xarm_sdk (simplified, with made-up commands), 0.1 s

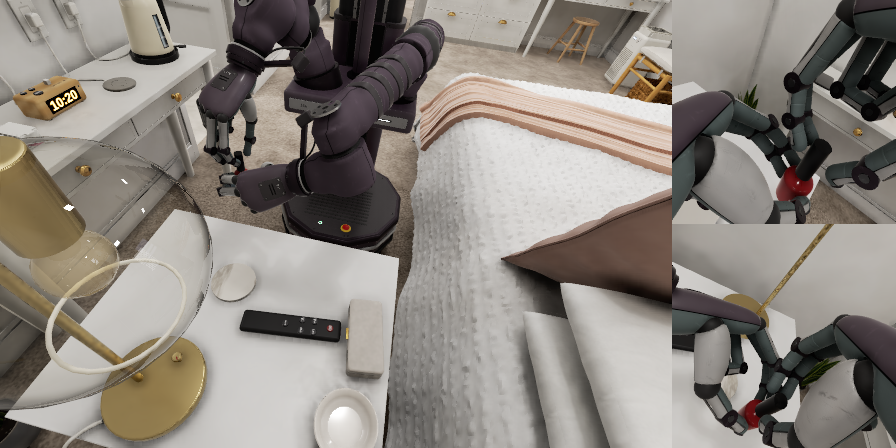R 696 -131 938, 2 -2 -100, 94 -35 3, 22, tips 15 23 139, 23 60 140, 7 60 140, -9 32 70, -22 32 63. L 704 -131 888, -56 -62 -55, -75 66 2, 23, tips 15 -20 140, 24 -58 141, 7 -57 140, -9 -36 58, -23 -36 51. Camera 1145 123 1298, -67 -8 -74, -21 97 8
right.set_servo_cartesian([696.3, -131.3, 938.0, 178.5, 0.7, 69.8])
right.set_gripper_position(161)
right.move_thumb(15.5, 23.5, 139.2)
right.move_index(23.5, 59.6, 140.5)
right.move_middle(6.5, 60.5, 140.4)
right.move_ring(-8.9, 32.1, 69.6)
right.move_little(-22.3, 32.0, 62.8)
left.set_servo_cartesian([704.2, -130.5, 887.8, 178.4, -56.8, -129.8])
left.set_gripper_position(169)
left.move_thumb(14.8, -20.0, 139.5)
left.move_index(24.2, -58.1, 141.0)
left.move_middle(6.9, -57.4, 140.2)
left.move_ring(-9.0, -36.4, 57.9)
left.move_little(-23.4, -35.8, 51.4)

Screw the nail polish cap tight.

right.set_servo_cartesian([696.0, -131.3, 939.2, 179.2, 0.3, 95.3])
right.set_gripper_position(159)
right.move_thumb(15.5, 23.6, 139.2)
right.move_index(23.4, 59.5, 140.5)
right.move_middle(6.6, 60.4, 140.3)
right.move_ring(-8.9, 32.2, 69.4)
left.set_servo_cartesian([704.4, -130.4, 887.7, 178.4, -56.8, -129.8])
left.set_gripper_position(58)
left.move_thumb(17.9, -49.3, 131.3)
left.move_index(20.6, -42.3, 134.6)
left.move_middle(6.0, -44.3, 134.2)
left.move_little(-23.0, -35.3, 51.8)
